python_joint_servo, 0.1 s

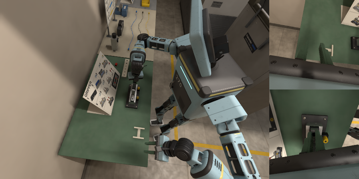R joints 80 48 -76 123 -102 97 164, 365 -196 109, 0 -1 -100, -100 2 0, 9. L joints 60 86 -44 137 -109 59 34, 409 316 236, 62 -25 -74, -36 -93 0, 30. Torso joints 506. Base. Camera 539 392 984, -15 -51 -85, -98 20 6
right.servo_j([1.393, 0.829, -1.321, 2.144, -1.786, 1.693, 2.868])
right.gripper.move(0.009)
left.servo_j([1.054, 1.509, -0.772, 2.398, -1.906, 1.031, 0.594])
left.gripper.move(0.030)
torso.move(0.506)
base.move(0.000, 0.000, 0.000)

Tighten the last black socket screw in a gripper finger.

right.servo_j([1.387, 0.830, -1.316, 2.140, -1.787, 1.693, 2.914])
right.gripper.move(0.000)
left.servo_j([1.055, 1.506, -0.772, 2.397, -1.906, 1.033, 0.594])
